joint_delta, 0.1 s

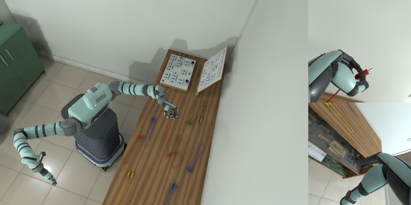R joints -62 56 99 122 132 -89 15, 244 -553 190, -1 -15 -99, 100 -1 -1, 81, tips 13 -10 103, 18 89 104, 3 90 105. L joints 123 43 -33 60 74 -70 125, 705 63 578, 48 -87 -9, -87 -48 0, 2, tips 15 -28 91, 16 -47 93, 5 -38 53. Torso joints 118. Base. Camera 916 -513 1615, -28 49 -83, 82 57 6

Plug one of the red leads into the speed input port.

R494497512511503499509500 L493511505509506499499498t502488494i502513491m500500500 B497517512
